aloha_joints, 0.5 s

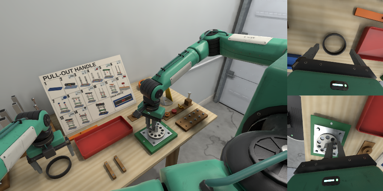R joints 85 10 -107 99 81 -73 -20, 488 56 53, 1 0 -100, 93 37 1, 16. L joints 80 62 -98 89 85 -72 26, 595 446 47, 0 -1 -100, -4 -100 1, 106. Torso joints 609. Base. Camera 103 403 598, 64 -51 -58, -64 -77 -2
[1.390, 1.087, -1.711, 1.559, 1.492, -1.261, 0.448, 0.96, 1.491, 0.173, -1.865, 1.726, 1.421, -1.278, -0.357, 0.14, 0.609, 0.000, 0.000, 0.000]

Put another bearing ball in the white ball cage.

[1.395, 1.088, -1.709, 1.562, 1.493, -1.267, 0.448, 0.96, 1.566, 0.206, -1.830, 1.790, 1.489, -1.318, -0.319, 0.14, 0.606, 0.000, 0.000, 0.000]
